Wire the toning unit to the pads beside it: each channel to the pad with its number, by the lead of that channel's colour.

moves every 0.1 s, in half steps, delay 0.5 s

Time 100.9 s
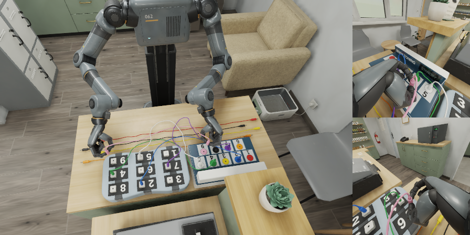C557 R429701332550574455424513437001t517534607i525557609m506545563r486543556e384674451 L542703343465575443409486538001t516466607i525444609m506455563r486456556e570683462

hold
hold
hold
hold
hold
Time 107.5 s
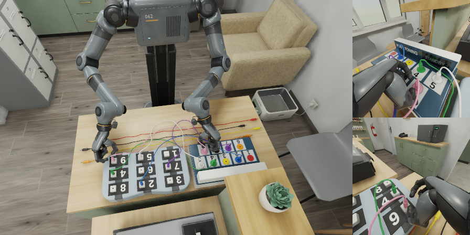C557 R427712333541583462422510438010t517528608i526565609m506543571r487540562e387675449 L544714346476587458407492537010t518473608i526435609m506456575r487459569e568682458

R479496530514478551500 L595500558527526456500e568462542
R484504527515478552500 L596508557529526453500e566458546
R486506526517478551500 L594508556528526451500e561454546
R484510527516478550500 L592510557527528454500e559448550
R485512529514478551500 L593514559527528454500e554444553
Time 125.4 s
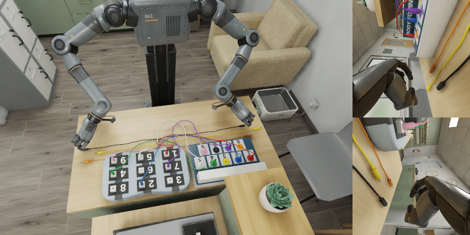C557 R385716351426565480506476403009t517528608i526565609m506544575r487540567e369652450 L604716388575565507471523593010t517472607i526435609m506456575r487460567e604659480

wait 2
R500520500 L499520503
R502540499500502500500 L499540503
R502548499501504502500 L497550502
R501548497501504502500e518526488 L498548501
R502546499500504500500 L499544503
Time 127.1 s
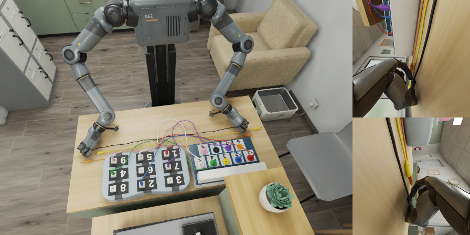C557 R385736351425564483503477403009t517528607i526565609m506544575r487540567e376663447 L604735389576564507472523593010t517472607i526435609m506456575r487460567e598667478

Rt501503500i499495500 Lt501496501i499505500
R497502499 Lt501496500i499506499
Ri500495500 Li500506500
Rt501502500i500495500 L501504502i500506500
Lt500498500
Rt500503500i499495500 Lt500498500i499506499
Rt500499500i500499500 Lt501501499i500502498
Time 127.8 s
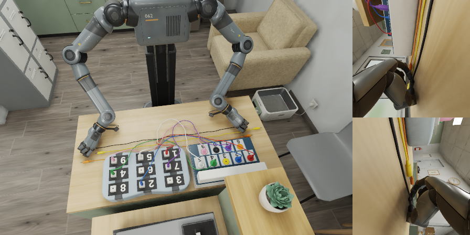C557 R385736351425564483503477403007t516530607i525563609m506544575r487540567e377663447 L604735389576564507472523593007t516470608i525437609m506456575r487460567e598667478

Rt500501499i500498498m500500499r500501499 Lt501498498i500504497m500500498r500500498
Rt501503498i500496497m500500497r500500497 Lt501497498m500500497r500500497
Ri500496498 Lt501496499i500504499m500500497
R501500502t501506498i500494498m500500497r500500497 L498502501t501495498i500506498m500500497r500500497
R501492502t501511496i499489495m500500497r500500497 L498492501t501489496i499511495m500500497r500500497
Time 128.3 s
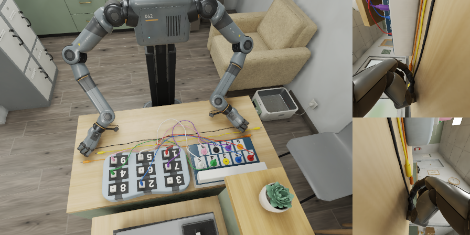C557 R384736351425564482503476403002t517533607i525558609m506544575r487540567e377663447 L604735388576564507472524593001t517467608i525442610m506456575r487460567e598667478

R500478500502500499500t503516492i499484490m500500497r500500497 L498480501t503484492i499516490m500500497r500500497
R502458496499502496500t502512495i499488493m500500497r500500497 L499462498499500503500t503485493i499514491m500500497r500500497
R507444493498504489500t502508497i499492495m500500497r500500497 L495446496495498508500t502488495i499512493m500500497
R513424484495510477500t502507498i499493496m500500497 L488428489489492519500t502492497i499509495m500500497r500499497
R521406474490514466500t502507497m500500497r500501498e482462495 L480410480484488530500m500500497e521470503
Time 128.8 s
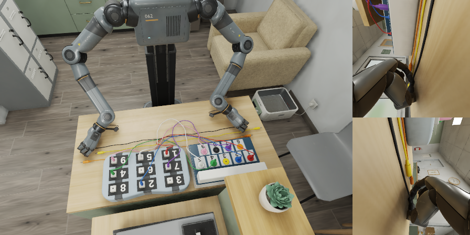C557 R384736351425564483503477403001t517533606i525557608m506544572r487540564e377663447 L604735389576564507472523593001t517467607i525443609m506456571r487460563e598667478

R529400464487518458500m500500497r500501498e485464488 L473404473479486537500e517472501
R535402458488520453500 L468404466476482544500t502491496m500499498r500499499e511482498
R537422454489520450500m500501499r500501499 L464426464477482546500t502492497e500496493
R539440451486520449500 L460444461475482545500r500499499e492508488
R543460448485522448500r500502499 L458462461473482546500r500499499
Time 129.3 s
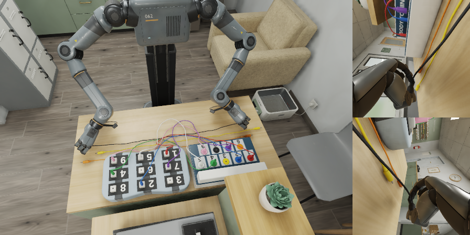C557 R386723349431571484497475403000t516534607i525557609m506544567r487540559e373658448 L602723387571571506468525591000t516466607i525443609m506456566r487460559e601663480

R544470447484522446500t502508497i499492495 L457472459474482548500
R546482449485520448500 L457482459474482548500t503491496
R546490449485522448500t502510496i499490494 L456488457471482547500
R544496450485522448500t503511495i499489493 L457496459473482546500t503489495i499511493
R544500447486520445500t503513494i499487492 L457498459474482548500t503487494i499513492e471534492
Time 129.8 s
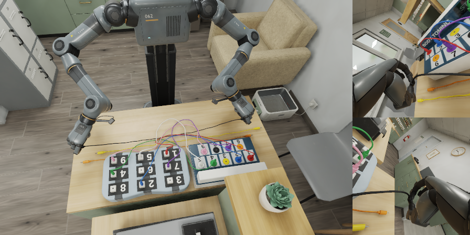C557 R397701338466593484467472410001t516534607i525557609m506545564r487542557e372653444 L591702378536593496444526579000t516466607i525444609m506455563r487458557e603660479

R546502446484520446500t504515492i499486490 L454500458474482548500t504485493i499514491e468534495
R546502449485522448500t504516492i499484489 L454502458473482546500t504484492i499516489e463538495
R540502455488518455500 L460504464476484540500t505482491i499517488e465534497
R534502464489514464500t505518491i499482488 L466502470481488534500
R524500475492510477500t504516492i499484489 L477500479486492523500t504486493i499514491
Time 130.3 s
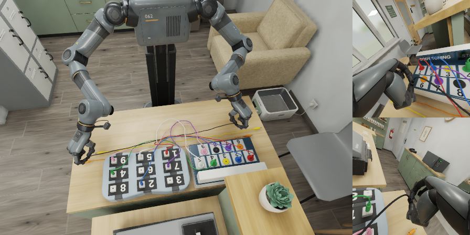C557 R411696323511596473438485423001t516534607i525557609m506545564r486543556e382661437 L578697365495596473422513562000t516466607i525444609m506455563r486457556e596669476

R515500486495506484500t504512495i499488493m500500499 L485500488490494514500t503491496i499510494m500499499
R506498494t503508497i499491495 L492500495t503492497i499509495
R502500499499502498500 L497500499499500503500
R501500502
hold
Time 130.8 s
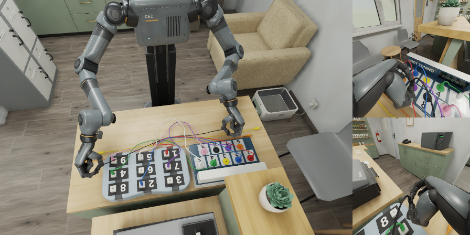C557 R424696309545579458424509436000t516534607i525557609m506545564r486543556e394669432 L566697354464579450413491548000t516466607i525443610m506455563r486457556e587678475

hold
R512506490 L477502494
R526512478 L455506486
R530522476 L448514482
R525534479e524498482 L450522482
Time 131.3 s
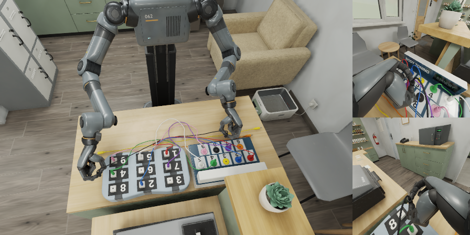C557 R426696307549574454422513438001t516534607i525556609m506545563r486543556e396670431 L563697352460574446413487547001t516466608i525444610m506454562r486457556e584679475

R517540486 L467536490
R510540493 L489546498
R504534499 L499546503e497506509
R503524501 L501532502e501502504
R500516500 L501520502
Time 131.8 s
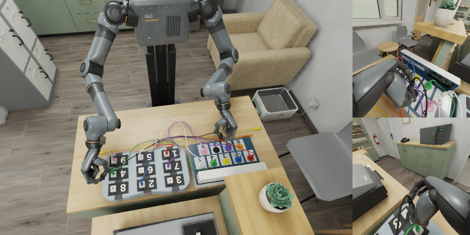C557 R431699303549574454423513438001t516534607i525556610m506545563r486543556e401670428 L556699350460574446413487547001t517466608i525444610m506454562r486457556e580681471

R498508501 L500510500
R500504500 L498504501
R500502500
hold
hold
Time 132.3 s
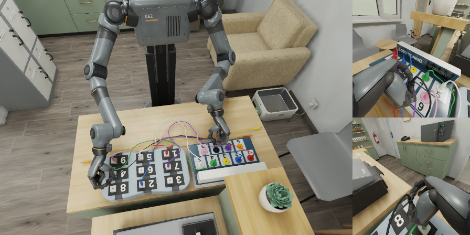C557 R434709301549574454423513438001t517534607i525556610m506545563r486543556e405671426 L552709348460574446413486547001t517466608i525444610m506454562r486457556e577683471

R502500496 L501508502
R503500493 L501514502
L507510493
R503502498 L515504483
R507506496 L517500479
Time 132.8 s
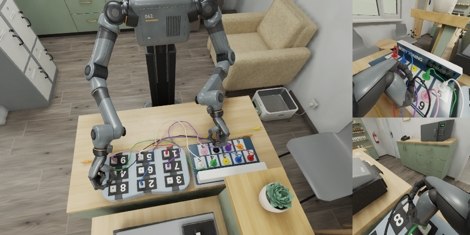C557 R433710301549574454422513438001t517533607i525556609m506545563r486543556e405672426 L552711348460574446413487547001t517466608i525444610m506454562r486457556e577683471

R511510491 L517500482
R509510492 L513500487
R507508496 L506502494
R502508499 L502506499
R500508500 L500508500
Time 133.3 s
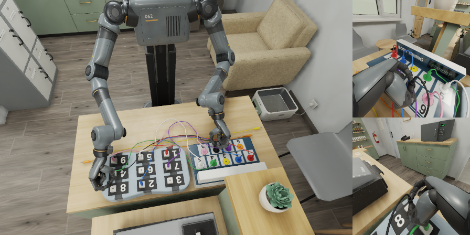C557 R434710300549574454422513438001t517533607i525556609m506545563r486543556e406671425 L554713346460574446413486547001t517466608i525444610m506454562r486457556e576683470

R501508502 L498508501
R500508500 L500508500
R500508500 L500508500
R500506500 L500506500
R500506500t502511495i499489493 L500504500
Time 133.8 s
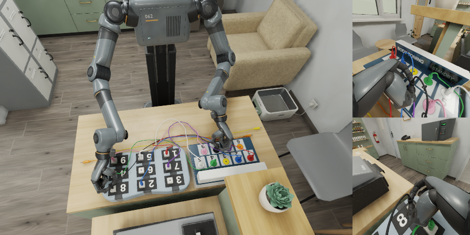C557 R436713298549574454422513438001t517533607i525556609m506545563r486543556e409671424 L556713344460574446413486547001t517466608i525444610m506454562r486457556e576683468

Rt502513494i499487492
Rt503515493i499486491 Lt502489495i499511493m500501501
Rt503516492i499484490 Lt502487494i499513492
Rt504518491i499483488 Lt503486493i499515491
Ri499482488 Lt504484492i499516489
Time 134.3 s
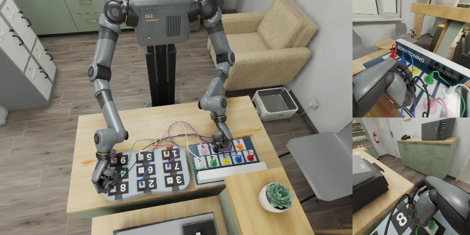C557 R436714299549574454422513438001t517533607i525556609m506545563r486543556e410671424 L556715344460574446413487547001t517466608i525444610m506454562r486457556e576683468

Rt504519490i499482487 Lt504482490i499518487
R500508500t504520490i499481487 L502506499t504480489i498520486
R498512501t504520489 L503510501
R498514501501500502500 L503512501504498495500
R500516500503500505500 L502512499512498490500
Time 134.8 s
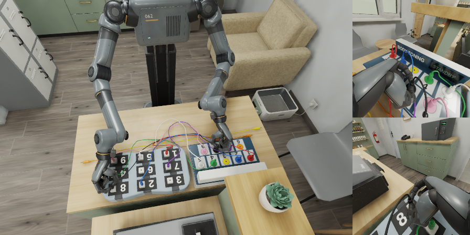C557 R436714299549574454422513438000t516534607i525556610m506545563r486543556e410671424 L556715344460574446413487547000t516466607i525444610m506455563r486457556e576683468

R497512499508500509500 L502508499517500486500e504486476
R497512499511500514500 L503508501518500484500
R497510499513500516500 L503508501520500482500
R498510501511500514500 L503508501522500483500
R500510500508500509500 L503506501516500487500
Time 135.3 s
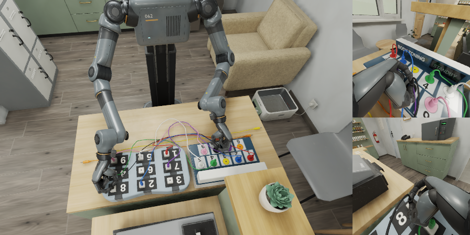C557 R436715299549575454422513438000t516534607i525556610m506545563r486543556e410672424 L556716344462576447412488546000t514466607i525444610m506455563r486457556e575683468

L504508502
R498510501
hold
Rt505522487i498479484 Lt506478487i498522483
R498514501500500500500t505524486i498478483 L503514501499500503500t507476486i498523482
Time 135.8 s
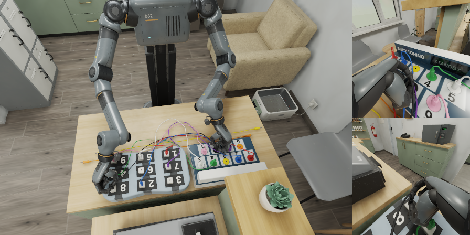C557 R436716299540583462421509439000t515534607i525556610m506545563r486543556e413669420 L556716344474588461411493545000t514466607i525444610m506455563r486457556e575679460

R498518501498500497500t506524486 L503518501496500505500i498523481
R498522501 L503522501498498504500
R500526500 L503526501
R500530500i498477483 L502528499
R500528500 L503528501
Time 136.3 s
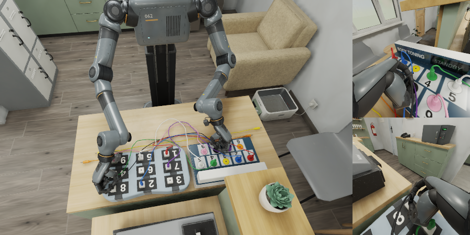C557 R436716299539584462421509439000t515534607i525556610m506545563r486543556e413668420 L556717344474589461411494545000t514466607i525444610m506455563r486457556e574679459

L503524501
hold
hold
hold
hold
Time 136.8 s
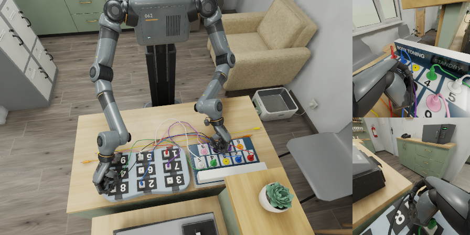C557 R436717299541582460422509438000t516534607i525556610m506545563r486543556e413669420 L556718344473587459411493544000t514466607i525444610m506455563r486457556e574680460

hold
R498516501 L503514501
R498508501t505523487i498478484 L503508501t507477487i498522483
R500500500t505522487i498479484 L504502502t507478488i498521484
R500496500t505522488i498479485 L504496502
hold
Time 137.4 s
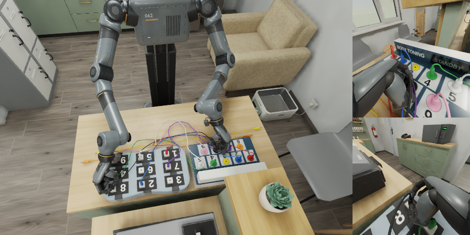C557 R436717299541582460422509438000t516534607i525556610m506545563r486543556e414669420 L556719344473587459411493544000t514466607i525444610m506455563r486457556e574680460

Rt505521488 Lt507479488
R501496502
hold
hold
L504498502
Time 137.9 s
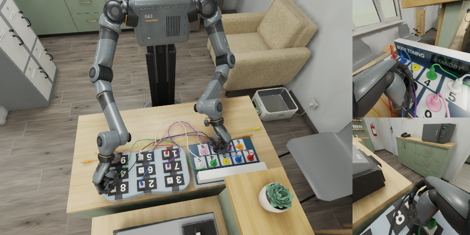C557 R436717299541583462422510439000t515534608i525556610m506545563r486543556e413669420 L556718344473587460411492544000t513465607i525444610m506455563r486457556e574680461

L504496502
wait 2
R498502501t505520489i498481486m500500501r500499501 L503504501t507481490i498519486r500500501
R498506501t504512494i499490492m500499504r500498504 L502508499t506489494i499511491m500501504r500501504
Rt502500498i500502497m500501507r500498507 Lt505500499i500498497m500502508r500503507
Rt502494500i501508499m500499509r500500507 L502506499t504506501i501491499m500500507r500501505
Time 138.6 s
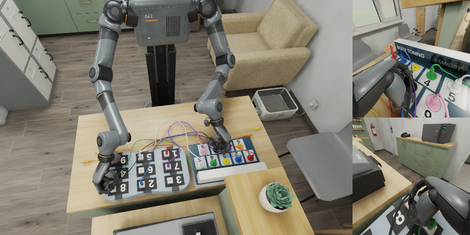C557 R436717299541583462421510439000t515534608i525556610m506545563r486543556e413669421 L556718344473587460411492544000t513465607i525444610m506455563r486457556e574680461

R500502500t502493500i501509500m500500506r500500506 L502502499t504507501i501491499m500500506r500500506
R497494502t501494501i501508501m500499505r500499504 L503494501t502507501i501491501m500499505r500500505
R489482509t501496500i500503500e477498508 L513482508t501503500i501492501e517494508
R484472515i500499500e465498513 L525468520t499500500
R475456524t500499500i500499500 L530452528t499499500
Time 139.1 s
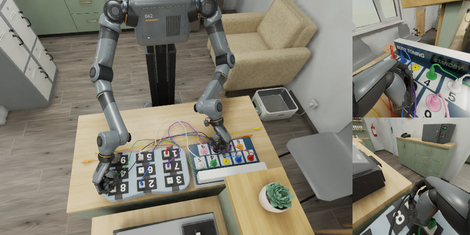C557 R436717299541583461422510439001t516534607i525557608m506545568r487541562e413669420 L556719344473587460411492544000t515466607i525443609m506457569r487460561e574680460

R468440528 L533438533
R464430536502498506500t499501500 L538426537502502496500
R461426542505494516500 L546426542506506491500i500500501
R463446550511486531500t499502500 L563446545515512476500i500502501e554466520
R467470555514478548500e448472515 L578468547522518460500i499503500e560454518
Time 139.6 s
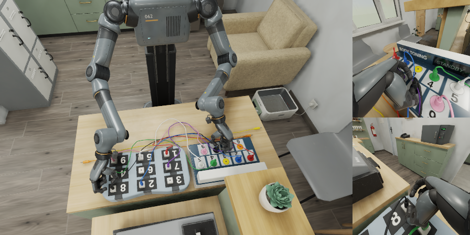C557 R433713301540583461421510439012t518526608i526565609m506544575r487540567e409669422 L558714347473587460411492544011t517473608i526433608m506456575r487460567e577679462

R472492556518476557500t500501500 L583488544526522452500e552454518
R476502551518476557500 L581504540529524450500e545456518
R479508549520476556500 L577510538529524450500i500501500e540458517
R479512549518476557500 L577510538529524450500e536458519
R482516550517476556500 L576516536528522451500e531460523
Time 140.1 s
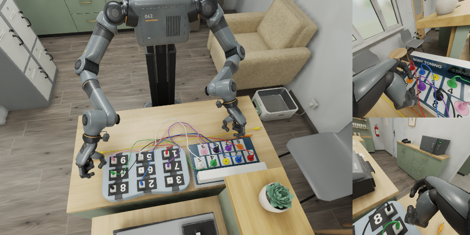C557 R422696313528591468425499434010t517527608i526565609m506544575r487540567e395667428 L572698358483593468413501550011t517472608i526433610m506456575r487460567e587675469

R482524550518476557500 L577524538528522451500
R481534551518476557500 L577534541528522451500
R481546551519476555500 L576544539528524451500
R482558550518476553500 L573554539526522452500
R483564547516478550500 L565558534523520459500
